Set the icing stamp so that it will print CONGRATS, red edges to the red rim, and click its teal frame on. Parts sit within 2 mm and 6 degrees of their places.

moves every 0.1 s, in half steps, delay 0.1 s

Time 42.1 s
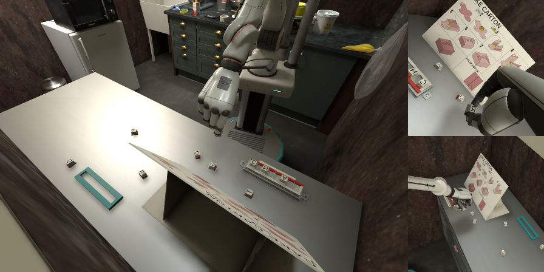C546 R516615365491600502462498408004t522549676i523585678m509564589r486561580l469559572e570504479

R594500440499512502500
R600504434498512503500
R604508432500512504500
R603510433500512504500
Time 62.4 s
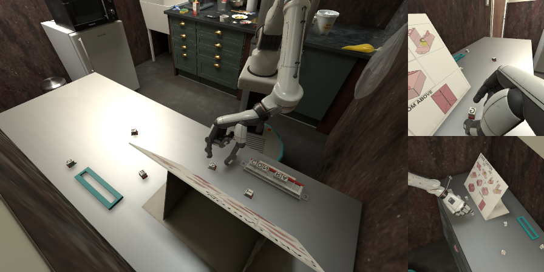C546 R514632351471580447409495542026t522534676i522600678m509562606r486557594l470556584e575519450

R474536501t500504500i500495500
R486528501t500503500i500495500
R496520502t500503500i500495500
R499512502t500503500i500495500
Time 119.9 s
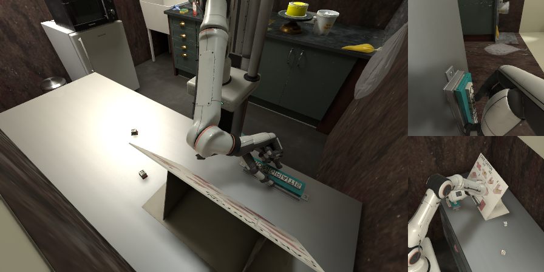C546 R559636337565563457557497582038t519526677i521605678m509564591r485560580l468559573e509530416

R499484502t502500500i500501500m499500509r500498505l501499504
R499488502i500501500m499499507r501496506l501498507
Rm500499507r501497505l501499506
Rm500500503r500498504
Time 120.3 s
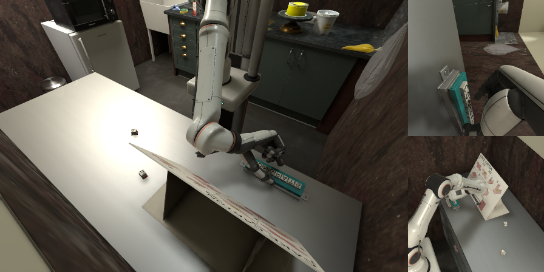C546 R559633337565563457557497582039t521525677i521607678m509562602r486556588l469556580e509529417

Rm500500502r500500503
Rr500501502l501500501
Rr500501502
Rt500504500i500497500r499501502
R500496504t500509500i500492500
Rt500513500i500488500
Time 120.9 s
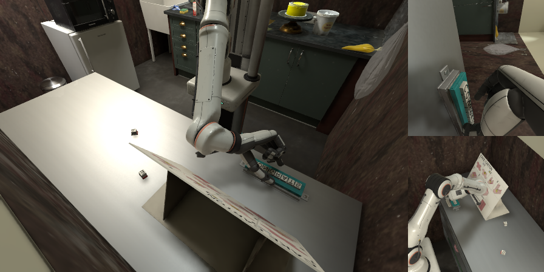C546 R559633337565563457557497582038t521526677i521607678m509562605r486556593l470556584e509529417

Rt500512500i500488500
Rt500506500
Rt500503499i500495499r500501499
Rt501500500i499498500r500501500
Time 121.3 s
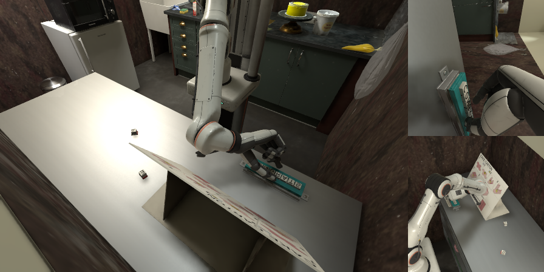C546 R559633337565563457557497582018t521539677i522594678m509562605r486556593l470556584e509528417

R499500502t500499500
Rt500504499i500495499m500500499r500500499l500500499
Rt500501500i500497500m500500501r500500501l500499500
R501498503t500501500i500497500m500500501
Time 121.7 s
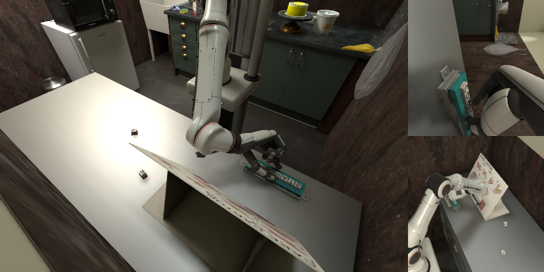C546 R559633337565563457557497582014t522542676i522590678m509562604r486557593l470556584e509529417

Rt500506499i501494499m499500498r500501498l501500498
R501500503t500499500i501499500m499500500r500501500l501500500
R499504502t500504499i501495499m499500499r500500499l500501499
R499508502t500498501i500503501m500500502r500500502l500500502
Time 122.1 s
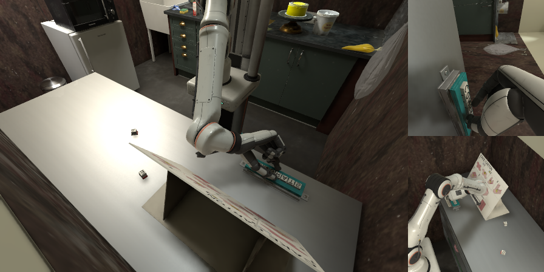C546 R559633337565563457557497582010t521543676i523587678m508562604r486557593l470555584e509529417

R498512503t500502500i500498499m500500501r500499500l500500501
R500518504t501506499i501494498m500500497r500500497l501501497
R501524503t502508498i501492497m500500495r500500496l501501496
R501528503i501493498m501500495r500500496l501501496
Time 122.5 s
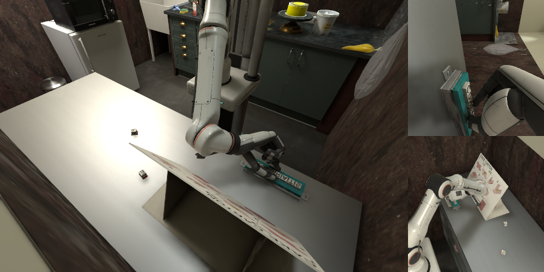C546 R559634337566562457557496582007t519546675i522586677m508562603r486557591l470556582e509529416

R499530502i501492499m501500496r500500496l501501496
R501530503t503507498i501490498m500500496r500500496
Rm500500496r500501496l500501497
R501530503t503505499i501493498m500500496r500501496l500501497
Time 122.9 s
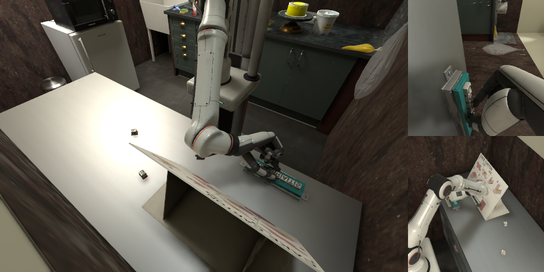C546 R559635337567561457557495582005t519548675i522585677m509562598r486557586l470557578e508530415

R501526503t503502500i501495499m500500496r500501496l500501497
R501520503t503500501i501497500m500500496r499501497l500501497
R501514503t502499501i500498500m500501497r499502498l500500499
R501508503t502498501i500499500m499500500r499501501l500499501
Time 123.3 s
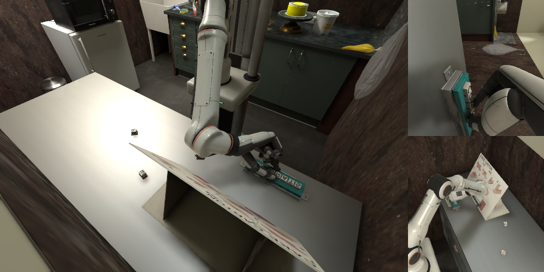C546 R559634337567561457557495582006t519547675i522585677m509563593r486558582l469559574e508530415

R501502503i500501500m500500503r500500503l501499503
R501498503t502499500i500499500m500499505r500499504l501499504
R501492503m500499505r500499504l501499504
R501488503i500500501m500500505r500499504l501499503
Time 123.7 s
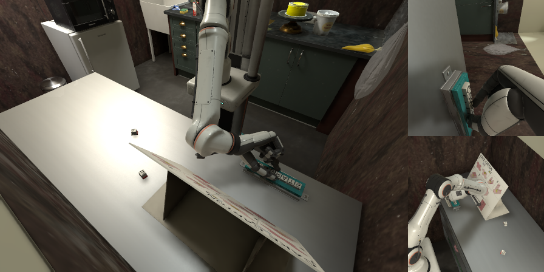C546 R559634337566562457557496582007t520546676i522585677m509562596r486558585l469557577e509530416

R501486503i500503500l501499503
R499488502t500498501i499505500m500500503r500500503l500500502
R499492502i499504500m499500503r500500503l500500502
Rm499500503r500500503l500500503
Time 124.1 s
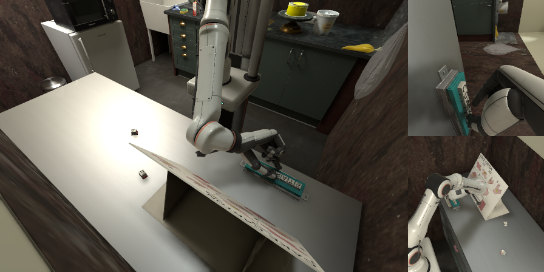C546 R559632337565563457557497582010t521544676i522588678m509562601r486558590l469556581e509528417

Rm500500503r500500503
Rm500500503
Rt501497500i500502500r500499502l501499501
R500496504t501492500i500508500
Rt500487500i499513500
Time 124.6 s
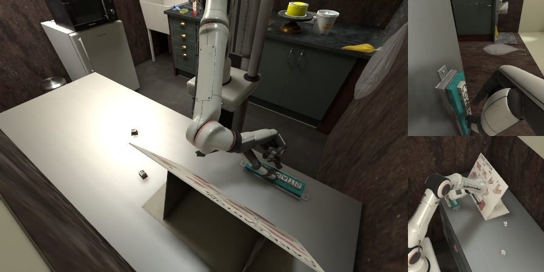C546 R559632337565563457557497582014t521542677i522591678m509562605r486557594l470555584e509528417

R499496502t500484500i500517500
R499496502t500488500i500512500
Ri500506500
R501498503
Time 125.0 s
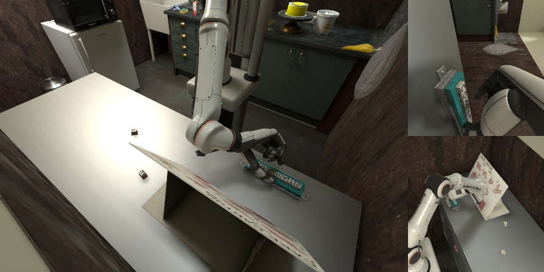C546 R559631337565563457557497582039t521525677i522608678m509562605r486557594l470555584e509528417

R501500503
R499502502
R499502502
R499504502
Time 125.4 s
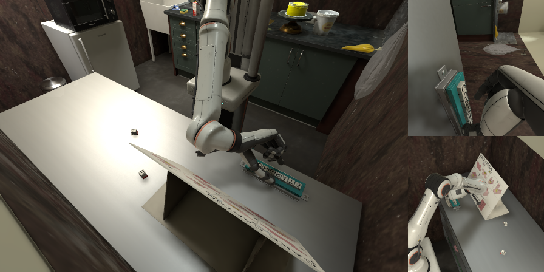C546 R559632337565563457557497582040t521524677i522609678m509562605r486557594l470555584e509528417

R500508504
R500514504
R501516503
R499516502
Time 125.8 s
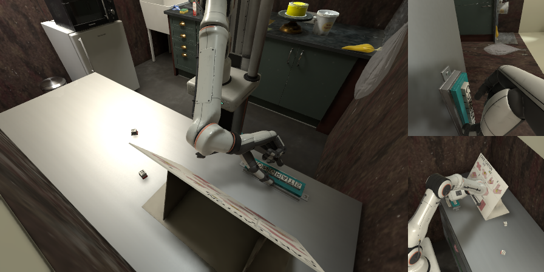C546 R559635337565563457557497582040t521524677i522609678m509562605r486557594l470555584e509529416

R499512502
R499506502
R501502503
hold
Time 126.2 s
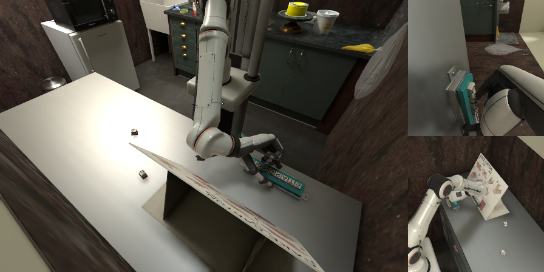C546 R559637337565563457557497582040t521524677i522609678m509562605r486557594l470555584e509531415

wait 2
R498500503t500507500i500495500
hold
R499500502t500507500i500495500
R501500503t500501500i500495500
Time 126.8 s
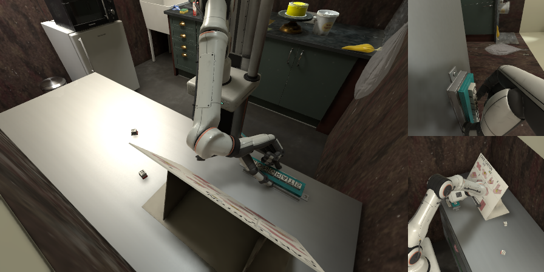C546 R559638337565563457557497582034t521529677i522605678m509562605r486557594l470555584e509531415

R501502503i500495500
Rt500499500i499495500
R501498503t501502500i500499500
Rt501509499i501493499m500500499r500501498l500501499
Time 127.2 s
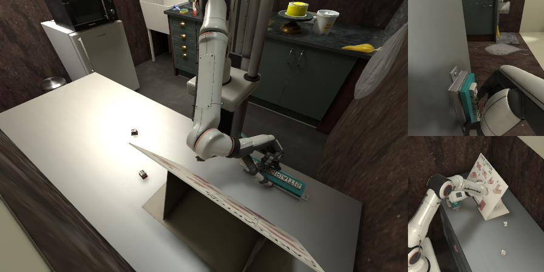C546 R559638337565563457557497582032t521529677i521601678m509562605r486557594l470555584e509531415

R499494502t501517497i502486497m500500495r500500496l501501496
Rt501521496i502482496r500500496
R501492503m500500495r500500496l501501496
R501490503t501520496i502481496m500500496r500500496l501501496
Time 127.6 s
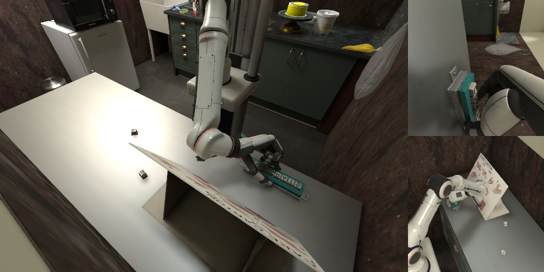C546 R559638337565563457557497582029t522531677i522600678m509562600r486557590l470556581e509531415

Rm500500496r500500496
R498494503m500500496r500501496l500501497
Rm500500496r500501496l500501497
Rm500500496r500501496l500501497
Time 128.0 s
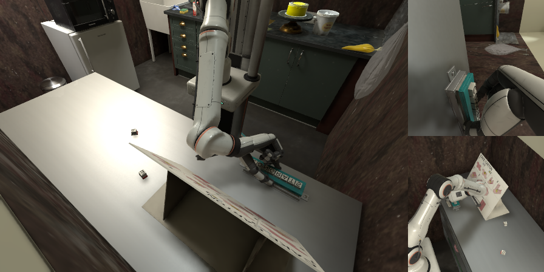C546 R559637337565563457557497582029t522531677i522599678m509562595r486557585l470558576e509530415

Rm500500496r499501496l500501497
hold
Rm500501497r499502498l500501498
R501500503
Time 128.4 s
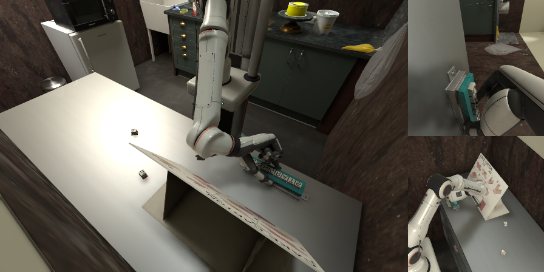C546 R559637337565563457557497582029t522531677i522599678m509562591r486558581l469559573e509530415

R501502503
R501502503m500501500r500502499
R500502504
hold
